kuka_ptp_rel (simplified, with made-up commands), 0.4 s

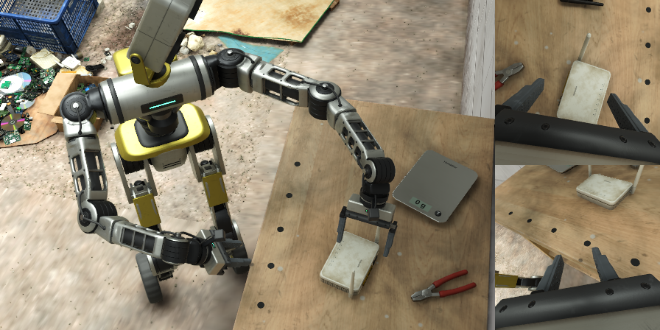R joints 61 9 -46 67 -92 77 -54, 529 71 82, -6 78 -62, 100 8 0, 50. L joints 93 42 -87 43 -74 75 -43, 642 361 123, 34 -30 -89, -67 -74 -1, 110. Torso joints 394. Camera 1466 -153 1617, -61 17 -77, 33 94 -6

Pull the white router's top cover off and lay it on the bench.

R: PTP_REL {A1 -0.01, A2 0.01, A3 -0.02, A4 0.09, A5 -0.03, A6 -0.01, A7 0.07}
L: PTP_REL {A1 -1.42, A2 -6.65, A3 -1.05, A4 -3.62, A5 -0.83, A6 1.86, A7 -1.61}
